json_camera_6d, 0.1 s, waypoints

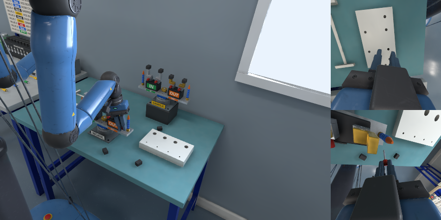R -194 79 1008, 15 90 41, 99 -11 -11, 11. L -628 -96 1273, 15 93 32, -70 33 -63, 25. Base. Camera 779, 10 -83 -55
{"right": {"position": [-0.194, 0.079, 1.008], "rotation": [0.051, -0.426, 0.903, 0.987, -0.115, -0.110], "gripper": 0.011}, "left": {"position": [-0.628, -0.096, 1.273], "rotation": [0.697, 0.134, -0.704, -0.701, 0.330, -0.632], "gripper": 0.025}, "base": [0.000, 0.000, 0.000]}

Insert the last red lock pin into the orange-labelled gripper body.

{"right": {"position": [-0.215, 0.078, 1.007], "rotation": [0.119, -0.516, 0.848, 0.985, -0.046, -0.166], "gripper": 0.000}, "left": {"position": [-0.628, -0.096, 1.273], "rotation": [0.698, 0.135, -0.704, -0.701, 0.330, -0.632], "gripper": 0.025}, "base": [0.000, 0.000, 0.000]}
